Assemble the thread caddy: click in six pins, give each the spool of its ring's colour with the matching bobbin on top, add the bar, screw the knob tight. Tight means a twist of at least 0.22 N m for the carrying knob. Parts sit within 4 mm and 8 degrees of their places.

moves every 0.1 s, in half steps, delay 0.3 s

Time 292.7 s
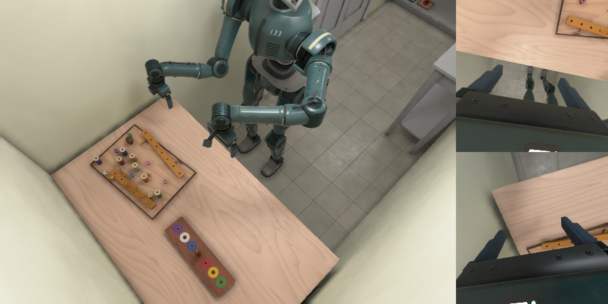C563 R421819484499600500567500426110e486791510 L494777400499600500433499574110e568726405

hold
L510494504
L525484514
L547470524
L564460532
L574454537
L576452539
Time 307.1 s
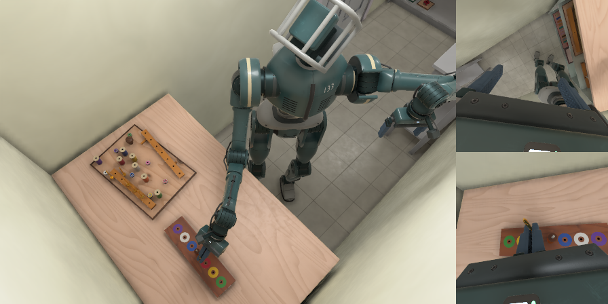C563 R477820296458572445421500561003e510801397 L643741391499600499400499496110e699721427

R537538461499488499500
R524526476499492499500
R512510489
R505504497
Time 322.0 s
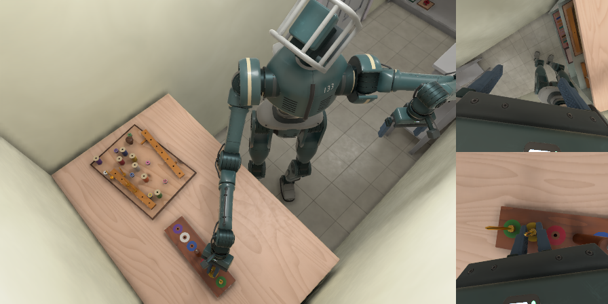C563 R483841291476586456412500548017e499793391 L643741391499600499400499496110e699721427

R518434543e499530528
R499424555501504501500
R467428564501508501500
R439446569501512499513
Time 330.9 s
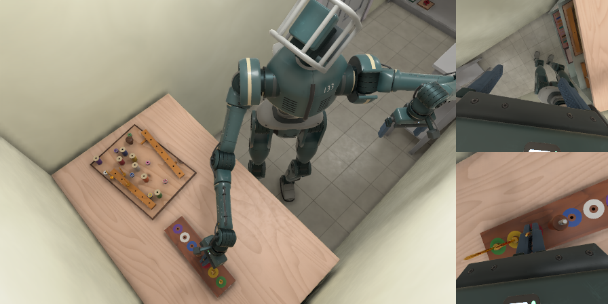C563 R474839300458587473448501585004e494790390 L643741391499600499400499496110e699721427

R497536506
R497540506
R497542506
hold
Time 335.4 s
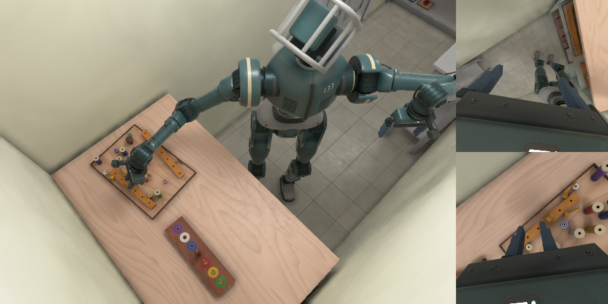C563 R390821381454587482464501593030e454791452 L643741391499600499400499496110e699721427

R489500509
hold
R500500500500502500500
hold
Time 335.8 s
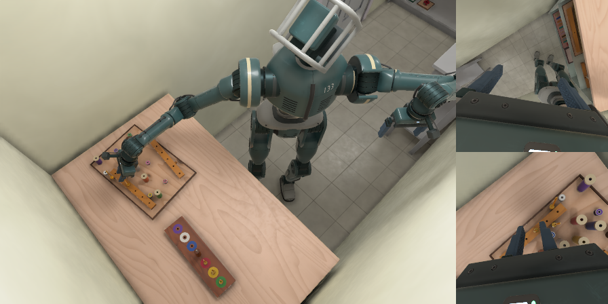C563 R383821386454587482464501593030e453789454 L643741391499600499400499496110e699721427

hold
R501516501
R501536501499500501489
R501560501
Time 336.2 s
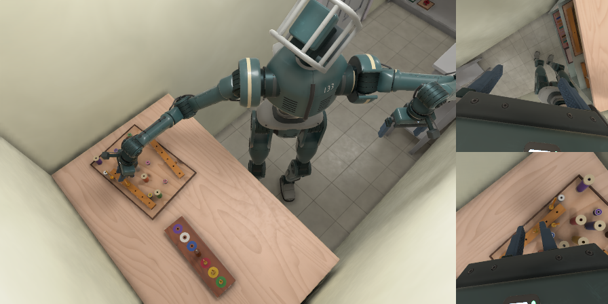C563 R383821386454587482465501594030e453789454 L643741391499600499400499496110e699721427

R501570499e518522495
R501574499e518522492
R499566499e515518492
R500548500
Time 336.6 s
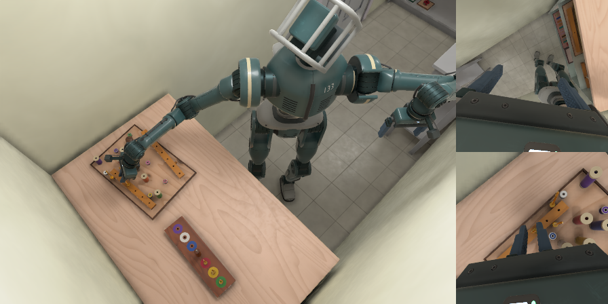C563 R383831386453587482465501594019e456792454 L643741391499600499400499496110e699721427

R500530500
hold
R500504500
hold
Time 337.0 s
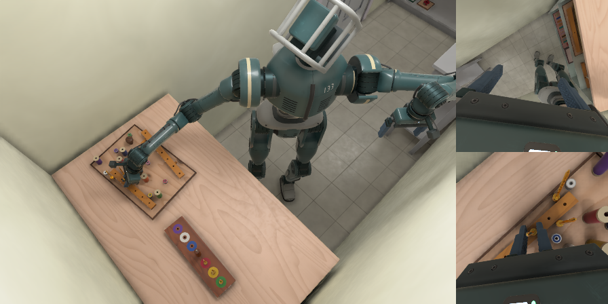C563 R383842386453587482465501594019e459795452 L643741391499600499400499496110e699721427

R500500500500500500481
hold
hold
hold
hold
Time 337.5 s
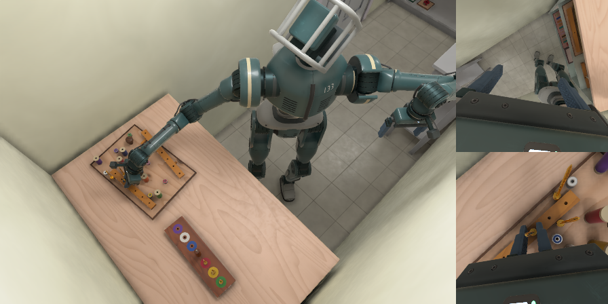C563 R383843386453587482465501594009e459795452 L643741391499600499400499496110e699721427

hold
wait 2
R500484500
R504464498
R513442488500498500500
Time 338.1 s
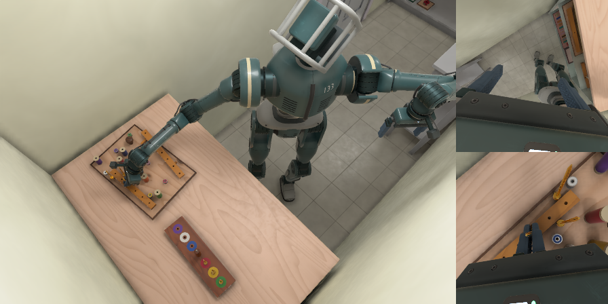C563 R383843386453587482465501594004e459795452 L643741391499600499400499496110e699721427

R528436474501496499500
R551458452501492499500
R573488434500490500500e513514477
R584506424500488500500e520522469
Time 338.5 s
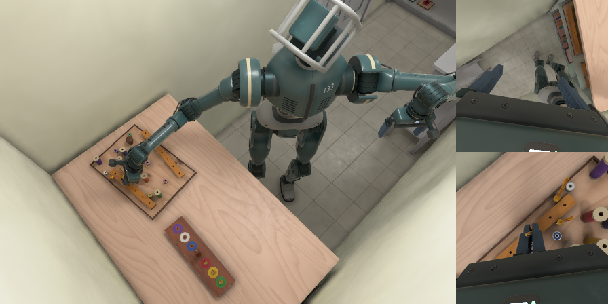C563 R386832384454587481464501593004e457793453 L643741391499600499400499496110e699721427

R584506424500488500500
R584508424500488500500
R584508424500488500500
R584506424500488500500e520514454
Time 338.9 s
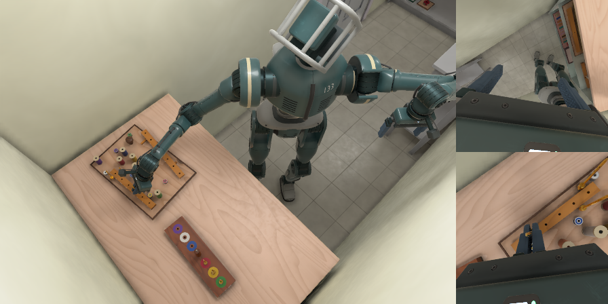C563 R403831369455587478456500590004e459796447 L643741391499600499400499496110e699721427

R582506426500488500500e524516449
R584506424499488499500e525514448
R582506423499488499500e527510446
R582506426500488500500e529508443
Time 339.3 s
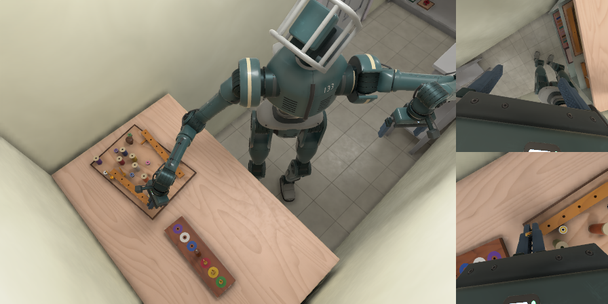C563 R420833353457587475449500586004e463799438 L643741391499600499400499496110e699721427

R582508426500488500500e534508441
R584508424500488500500
R582506426499488499500
R578506430499490499500
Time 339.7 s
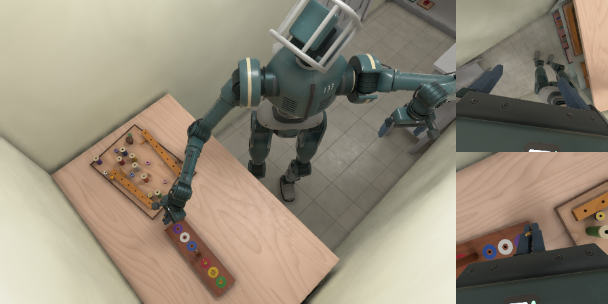C563 R438834336459587471441500581004e470801426 L643741391499600499400499496110e699721427

R570506437500490500500
R555504450500492500500
R535502467
R516500485499498499500
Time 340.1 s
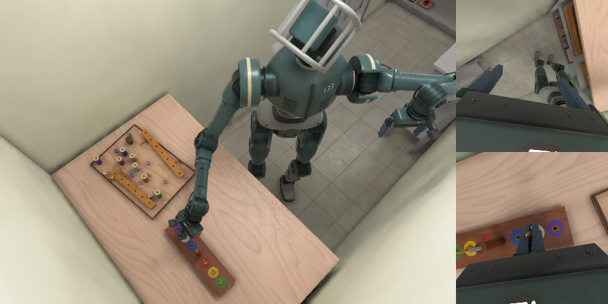C563 R455835321462587468435500576004e477801413 L643741391499600499400499496110e699721427

R505500497
hold
R500500500
R500500500
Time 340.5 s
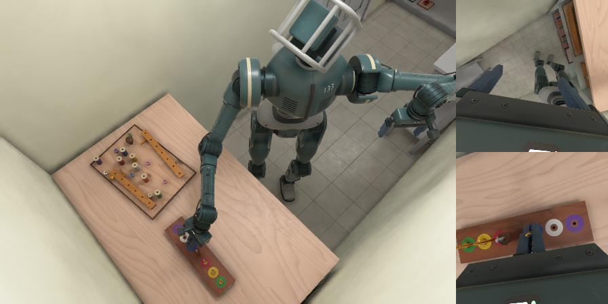C563 R460835317463586466434500575004e480800410 L643741391499600499400499496110e699721427

R500508500
R500516500
R500518500
R499516501
R500514500
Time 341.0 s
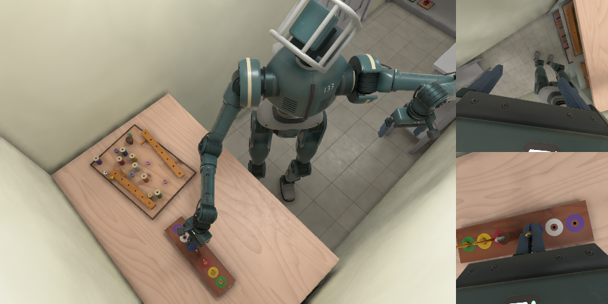C563 R460836317463586466434501575004e480801410 L643741391499600499400499496110e699721427

R500512500
R501518501
R500526503
R500532506e510508504
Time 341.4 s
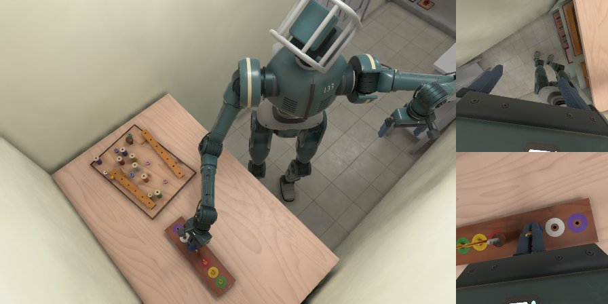C563 R459839317463586466434501575004e481801411 L643741391499600499400499496110e699721427

R499538507
R499538507
hold
hold
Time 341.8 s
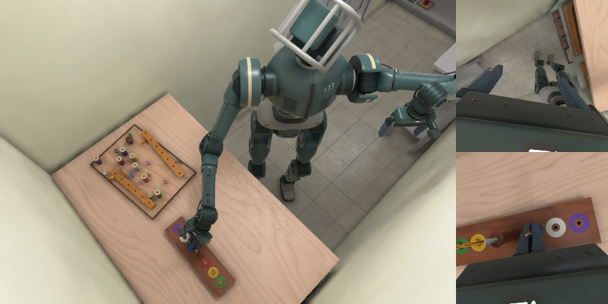C563 R460841317462585465433501575004e482802411 L643741392499600499400499496110e699721427

R500522506
R500514503
R500504503
R500498500504500498500
R500496500
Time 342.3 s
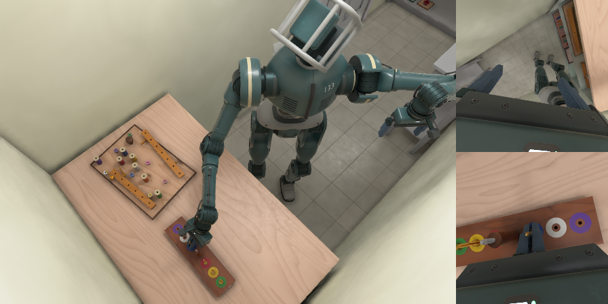C563 R459842317462586465433501575004e482802411 L643741391499600499400499496110e699721427

hold
hold
R501496501500500500513
hold
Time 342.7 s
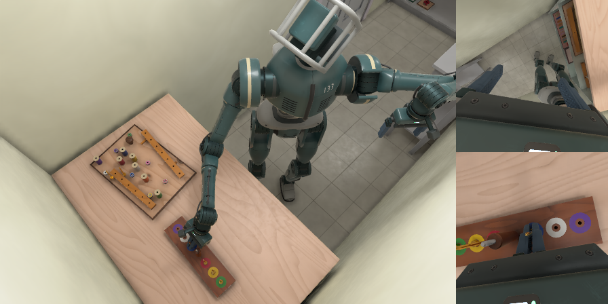C563 R459842317463587466433500575004e481801411 L643741391499600500400499496110e699721427

hold
hold
R503494503
R510480509
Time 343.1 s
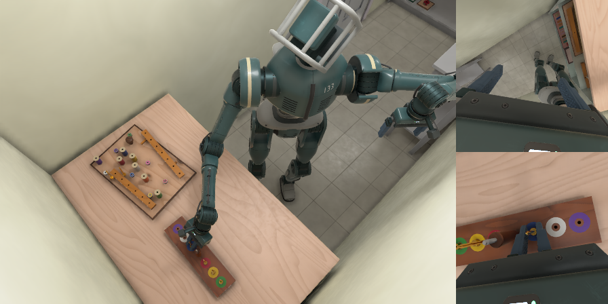C563 R460841317463586466434500575017e481801411 L643741391499600499400499496110e699721427

R520458520
R527438532
R511438548500502500500
R475454561500506500500e475508540
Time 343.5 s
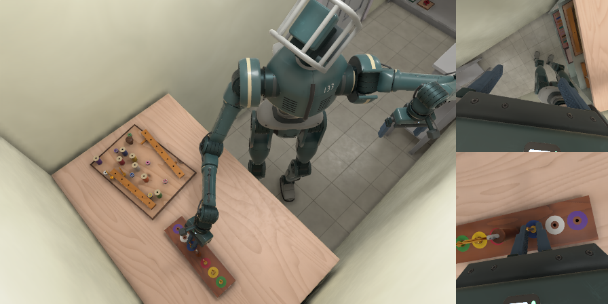C563 R462836319463586466433500575017e481802412 L643741391499600499400499496110e699721427

R440472570501510499513e467506551
R423486571501510499500e462500557
R416492570501510501500e459496560
R416496570501510501500e464494562
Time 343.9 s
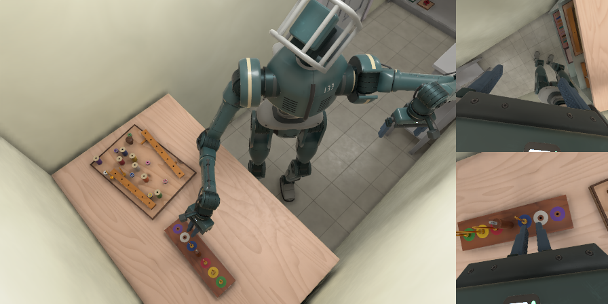C563 R458826331462587468436501577021e476803420 L643741391499600500400499496110e699721427

R417496568500510500500e468492560
R416494570500510500500e472490558
R415494571500510500500e475490555
R416494570500510500500e477488552
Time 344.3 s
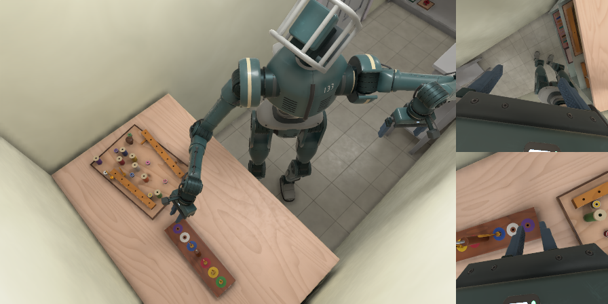C563 R440825346460587471442501581030e468802433 L643741391499600499400499496110e699721427

R416494570501510501500e480488549
R417494568501510501500e484488545
R417494568500510500500e487488542
R418494571500510500500e488488538
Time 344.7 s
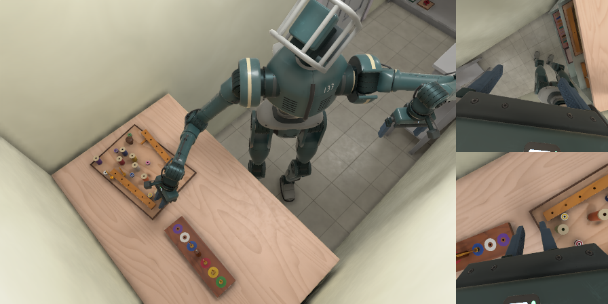C563 R422824361458587474448501585030e463800445 L643741391499600499400499496110e699721427

R415494571500510500500e489486533
R416494570501510501500
R417494568501510501500
R419494570500510500500
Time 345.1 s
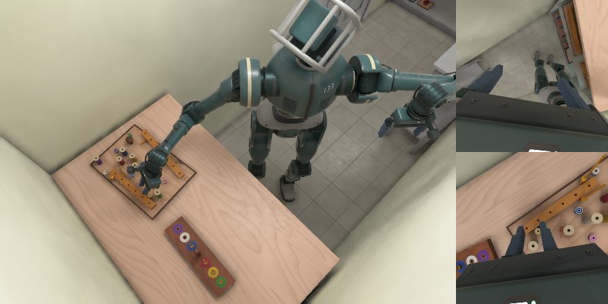C563 R404823376456587477454501589030e460797453 L643741391499600499400499496110e699721427

R420494568500510500500
R426494562501510501500
R438496552501508501500
R457496536500506500500
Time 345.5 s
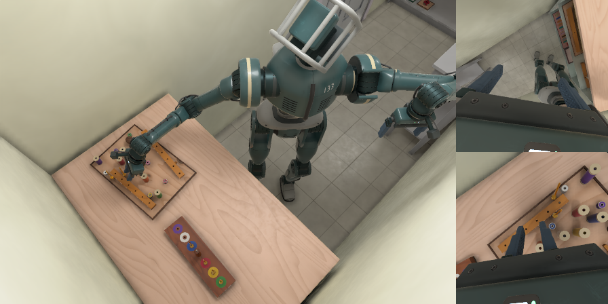C563 R387821391455587480461501592030e457793458 L643741391499600499400499496110e699721427

R476498521e497498497
R489498509
hold
hold
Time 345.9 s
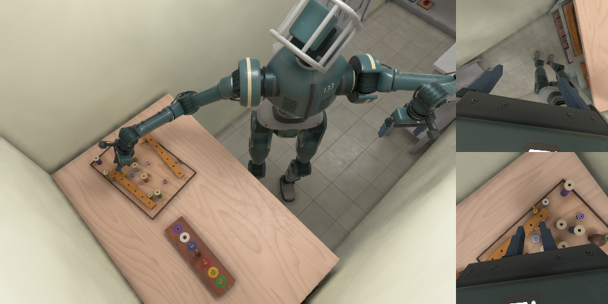C563 R377821399454587482465501594030e455790459 L643741391499600499400499496110e699721427

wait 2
R501502499
hold
R503500500
hold
R500500500
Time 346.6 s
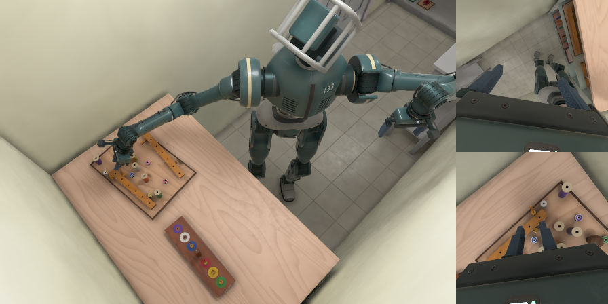C563 R377821399454587483465500594030e455791459 L643741391499600499400499496110e699721427

hold
R499510499
R500524500
R500546500500500500489
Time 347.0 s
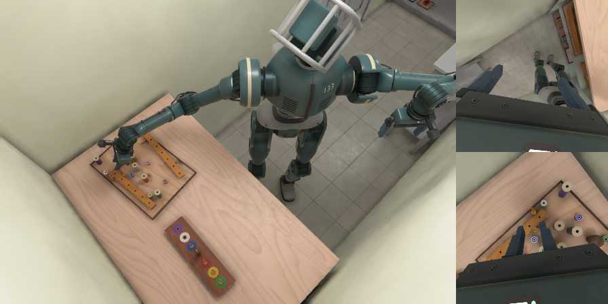C563 R377821399454587482465500594030e455791459 L643741391499600499400499496110e699721427

R500566500
R500576500
R500576500
R500562500
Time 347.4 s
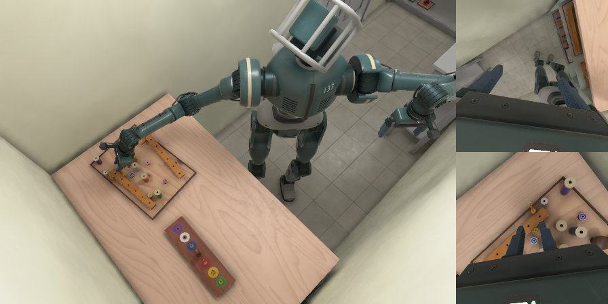C563 R377830399454587482465500594020e457793459 L643741391499600499400499496110e699721427

R500540500e511514491
R500520500
hold
R500500500
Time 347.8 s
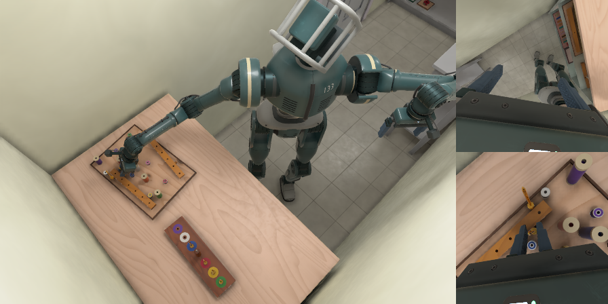C563 R377843399454587482465500594019e460796457 L643741391499600499400499496110e699721427

R500500500500500500481
hold
hold
hold
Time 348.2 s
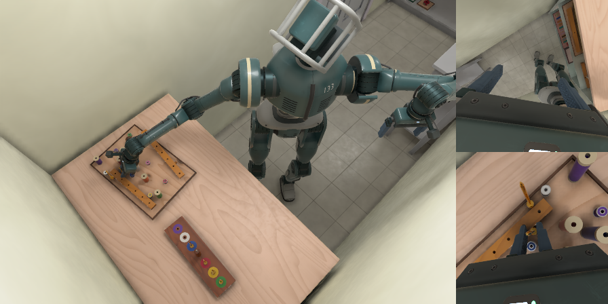C563 R377844399454587482465500594015e460796457 L643741391499600499400499496110e699721427

hold
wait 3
R500482500
R504466496
R521456479500498500500
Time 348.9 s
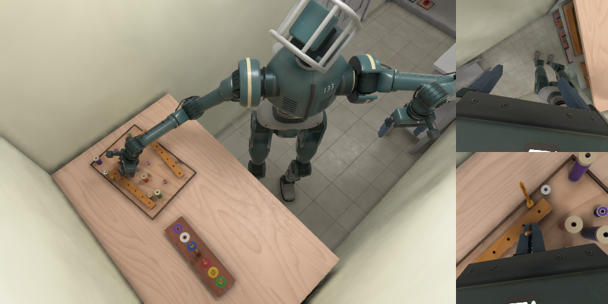C563 R377844399454587482465500594004e460796457 L643741391499600499400499496110e699721427

R543458461500494500500
R562474440500490500500
R574492429500490500500
R579502423500490500500e520520475
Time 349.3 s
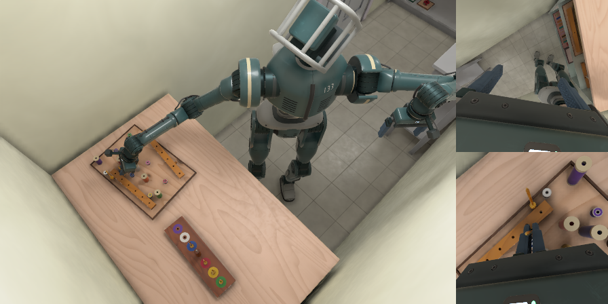C563 R380837396454587482464501593004e460796458 L643741391499600499400499496110e699721427

R581502422500488500500e520520469
R581502422500488500500e515516468
R579502423499488499500e512514465
R581504422499488499500e515514460
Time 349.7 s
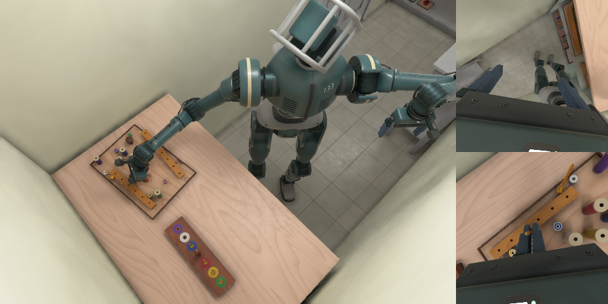C563 R395835381455587479457500590004e463799453 L643741391499600499400499496110e699721427

R578502422500488500500e516512455
R579502423500488500500
R581502422499490499500
R579502423500490500500
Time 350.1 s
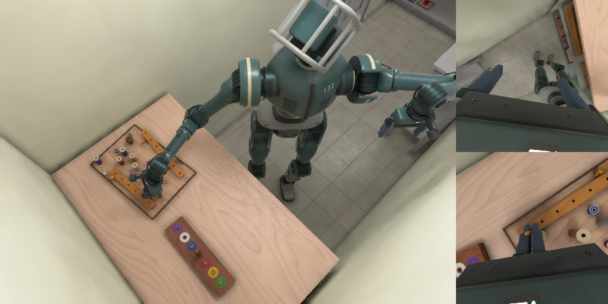C563 R413835365457587475449500586004e466802445 L643741391499600499400499496110e699721427

R579502423500488500500e525508442
R579502423499488499500e531508442
R579502423499488499500e532506440
R575502428500490500500
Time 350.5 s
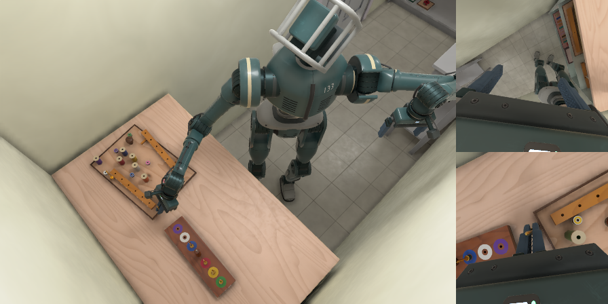C563 R430835348459587471443500582004e470804434 L643741391499600499400499496110e699721427

R569502435500490500500
R551500452500492500500
R532500467
R517502483499498499500
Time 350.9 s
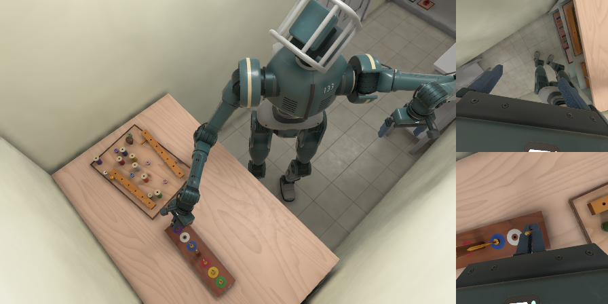C563 R446836332462587468436500577004e477804422 L643741391499600499400499496110e699721427

hold
hold
hold
hold
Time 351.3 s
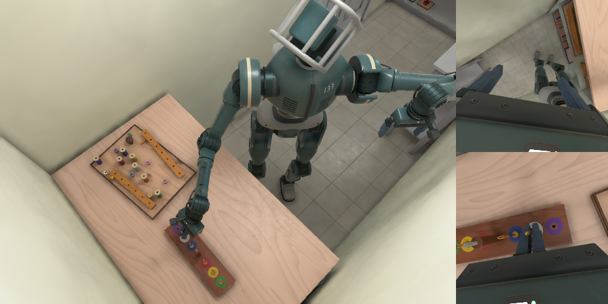C563 R452836326463587467434501575004e479804418 L643741391499600499400499496110e699721427

hold
hold
R499498501
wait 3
R499510499
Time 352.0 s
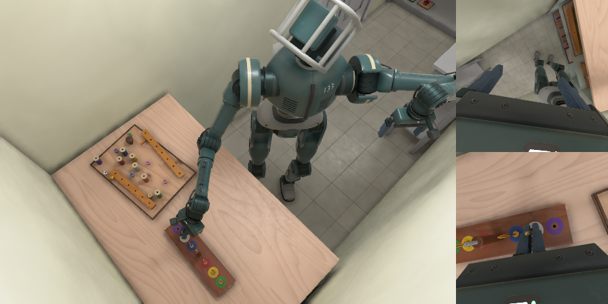C563 R452835326463587466434501575004e479804418 L643741391499600499400499496110e699721427

R499518499
R500518500
R500514500
R500512500
R500514500
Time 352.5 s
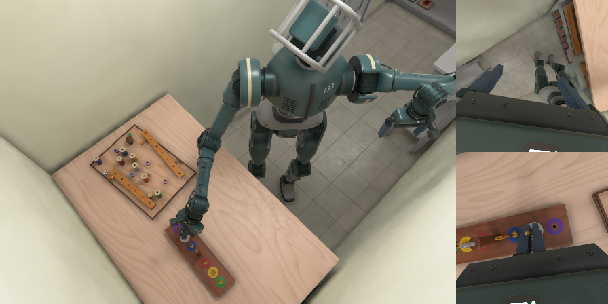C563 R452838326463587467434501575004e479804419 L643741391499600499400499496110e699721427

R501518501
R502526504
R500532506
R500536506
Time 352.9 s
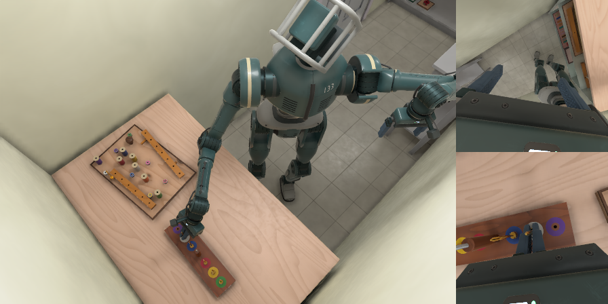C563 R452840326463586466434501575004e479805419 L643741391499600499400499496110e699721427

R500532506504500498500
R500530506
hold
hold
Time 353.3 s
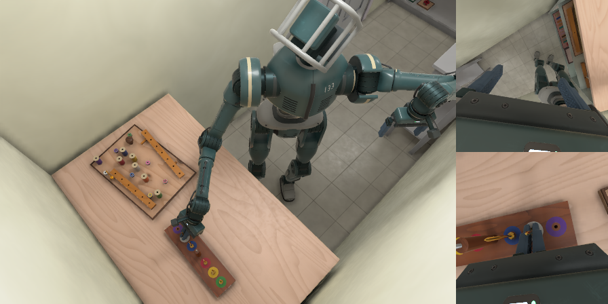C563 R452842326462586465434501575004e479805420 L643741391499600499400499496110e699721427

R502522504
R500514503e508502497
R501506501
R500498500
R500496500
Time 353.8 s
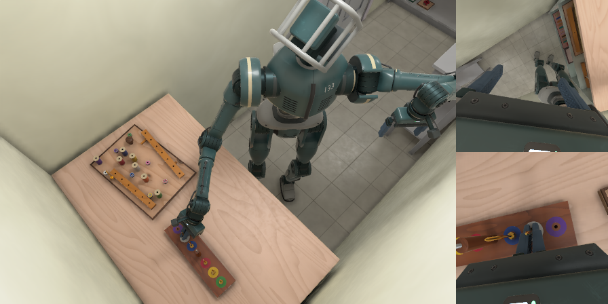C563 R452842326462586465434501575004e480805420 L643741391499600499400499496110e699721427

hold
hold
R501496501500500500513
hold
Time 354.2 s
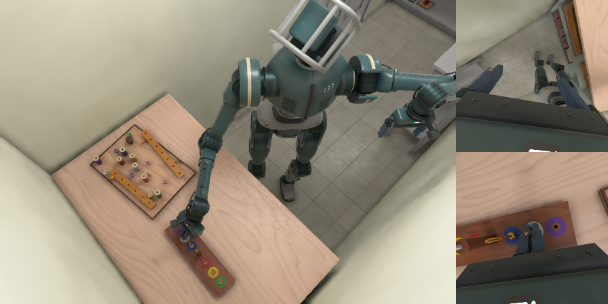C563 R452842326463587467434500575004e480805419 L643741391499600500400499496110e699721427

hold
R500500500
R503494503
R509480508
R519458517
